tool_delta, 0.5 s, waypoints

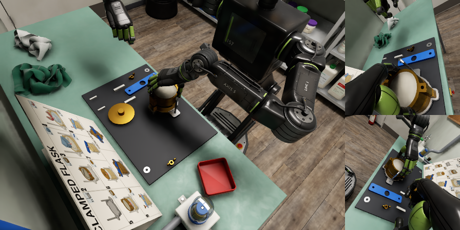R -140 544 722, -1 100 0, 54 0 -84, 29, tips 16 17 107, 16 78 108, 7 43 74, -10 40 66, -21 39 59. L 28 630 547, -1 100 0, 94 0 -34, 94, tips 15 -5 125, 21 -114 119, 4 -113 122, -13 -108 121, -28 -105 102. Base. Camera 1618, 6 82 57, 100 -7 0

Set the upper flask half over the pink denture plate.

R500500500500500500501t500500501i500500500m500500500r500500500l500500500 L501500507500500500485t500465496i499515505m501511502r502505501l500499499 B500500500
